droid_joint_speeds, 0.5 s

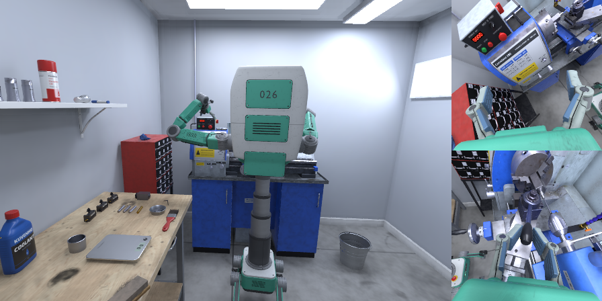R joints 125 9 35 77 31 -32 91, 651 7 309, 25 78 -58, 95 -31 -1, 19. L joints 114 85 126 122 97 100 18, 367 472 535, 73 -5 -68, -26 -94 -21, 116. Torso joints 439. Base. Camera -1476 74 630, 97 13 -20, 13 -99 2

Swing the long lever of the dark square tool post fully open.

[-0.11, -0.05, -0.02, -0.29, -0.07, -0.31, -0.03, 1.00, -0.01, -0.01, -0.01, -0.01, -0.01, -0.01, -0.01, 0.00, -0.001, 0.000, 0.001, 0.000]
